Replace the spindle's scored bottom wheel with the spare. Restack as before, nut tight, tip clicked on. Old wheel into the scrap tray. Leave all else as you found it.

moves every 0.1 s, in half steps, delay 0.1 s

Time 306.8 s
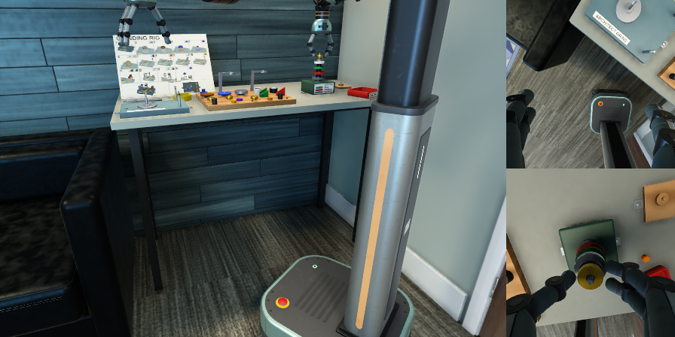C523 R578526640500600500596500527034t500474645i512525647m488525646e623457575 L422506502500600500563500578126t500575645i512426647m488426647e480474455

R502496494500388500500
R504498495500388500500
R503498497500388500500
R503496497500388500500t500504500i500496500m500497500
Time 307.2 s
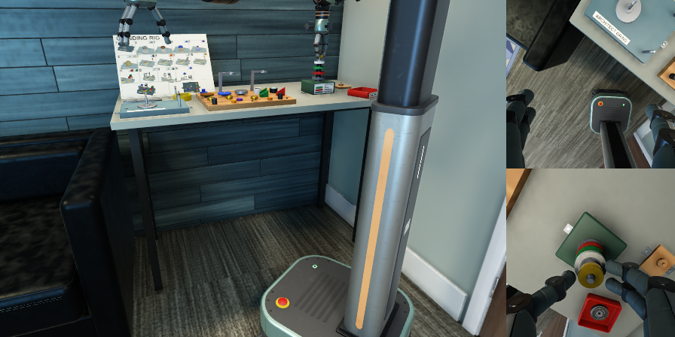C523 R578526640500600500544500590034t500474645i512525647m488525646e623457575 L422506502500600500563500578126t500575645i512426647m488426647e480474455

R501496496500386500500i500495500m500496500
R501496498500396500500t500505500i500495500
R501496498500434500500t500504500i500495500m500496500
Rt500502500i500495500m500496500
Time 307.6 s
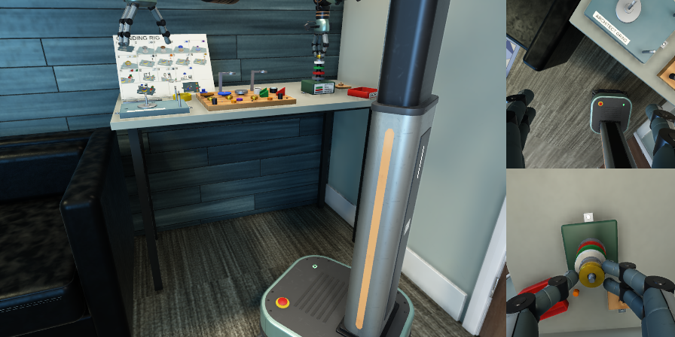C523 R578526640500600500466500594027t500478645i512521647m488522646e624457575 L422506502500600500563500578126t500575645i512426647m488426647e480474455

Rt500499500i500499500m500496501
Rm500496501
Ri500500499m500495500
Rt500504499i500496499m500498499
R502498494t500509497i500492497m500495497
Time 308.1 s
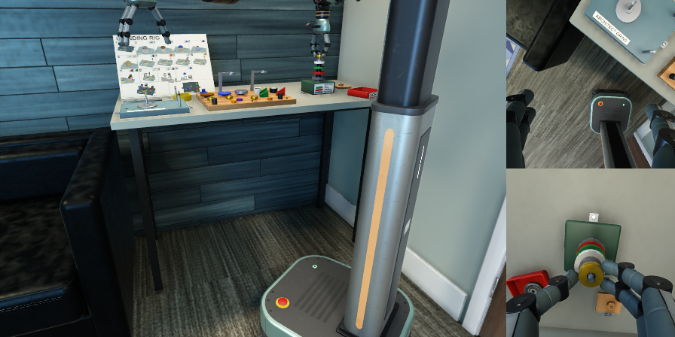C523 R578526640500600500456500590023t500478645i512520647m488517647e623457575 L422506502500600500563500578126t500575645i512426647m488426647e480474455

Ri500492498
Rt500508498i500491498m500493498
Rt500509497i500490497m500492497
Rt500510497i500489497
Rt500511496m500491497
R500496494500524500500t500513495i500487495m500490496
R500496494500568500500t500514494i500486495m500489496
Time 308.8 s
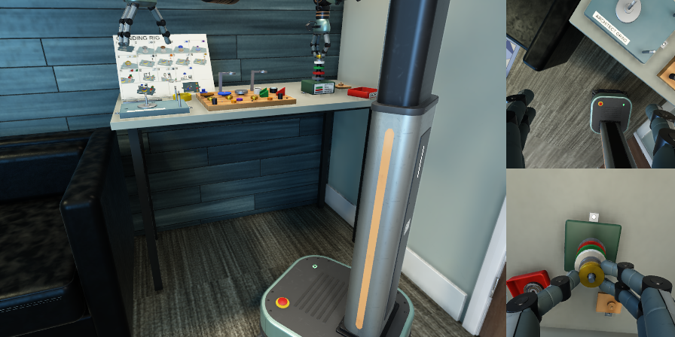C523 R578526640500600500458500591021t500480645i512520647m488517646e624457575 L422506502500600500563500578126t500575645i512426647m488426647e480474455

R500496494500600500500
R499496496502612501500t500514495
R499496496502614501500t500509497i500489497m500493498
R499496498500614500500
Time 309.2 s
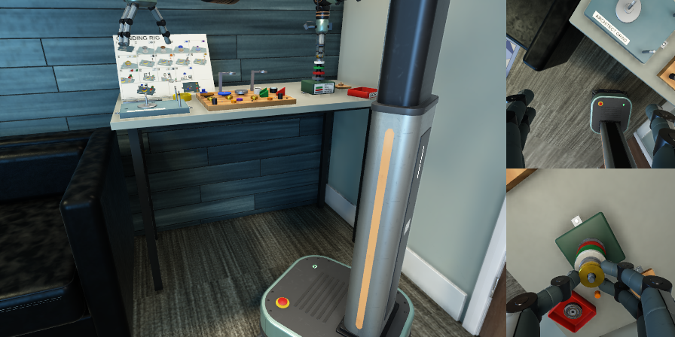C523 R578526640500600500527500596020t500480645i512519647m488516646e624457575 L422506502500600500563500578126t500575645i512426647m488426647e480474455

R499496498500614500500
R498496499500612500500
R500498500502610501500
R500498500502614501500t500511496
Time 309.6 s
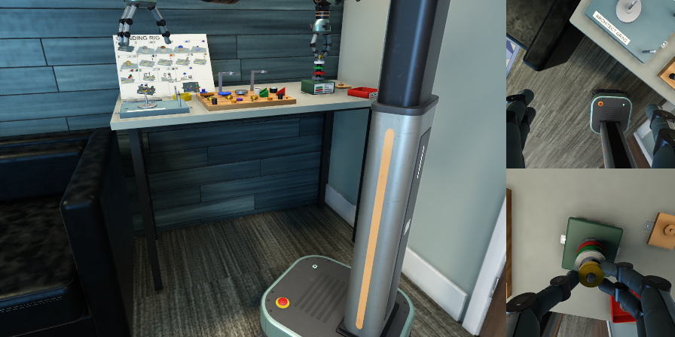C523 R578526640500600499590500544021t500479645i512519647m488516646e623457575 L422506502500600500563500578126t500575645i512426647m488426647e480474455

R500496500500612500500t500513495i500489496m500492497
R502498501500612500500t500515494i500487495m500491497
R502498501501612498500
R504496501501614498500
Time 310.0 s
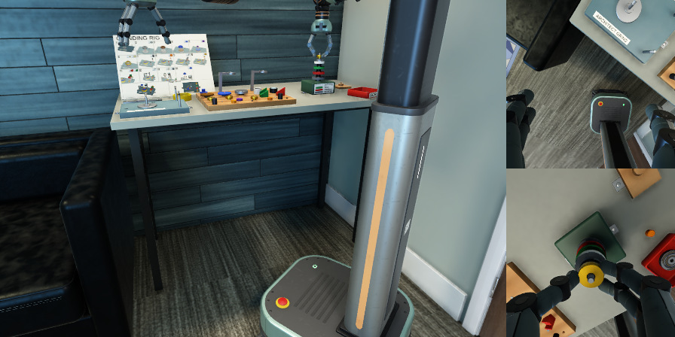C523 R577527640500600500594500465020t500480645i512519646m488516646e623457575 L422506502500600500563500578126t500575645i512426647m488426647e480474455

R506496502500614500500
R506498502502612501500
R506498500501614498500
R508496500501614498500
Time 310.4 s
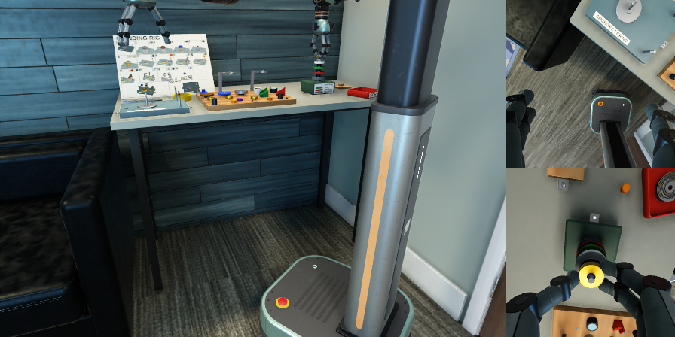C523 R577527640500600500538500407020t500480645i512519646m488516646e623457575 L422506502500600500563500578126t500575645i512426647m488426647e480474455

R509498498500616500500
R509498498500612500500
R509496497501610498500
R507496496501612498500
